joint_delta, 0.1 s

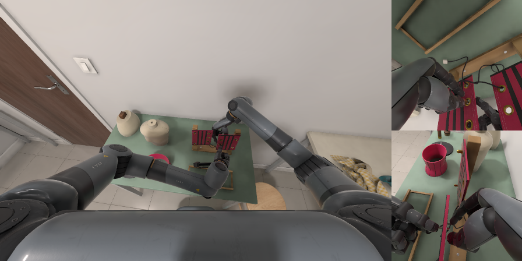R joints 29 36 -36 90 75 -86 -21, 480 -130 956, -49 -10 -86, 32 90 -29, 5, tips 16 31 123, 25 61 125, 6 44 75, -13 41 67. L joints 44 18 -100 99 -11 -68 -59, 429 -131 955, 97 -20 -16, 21 30 93, 0, tips 16 -40 124, 24 -55 126, 6 -44 71, -13 -41 63. Torso joints 832. Head 0 56. Camera 121 0 1575, 56 0 -83, 0 -100 0

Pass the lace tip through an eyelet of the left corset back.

R500500500500500500500501t500500500i499500500m500500500r500500500 L505500505490507512497500t501496499i500504499m500500500r500500500
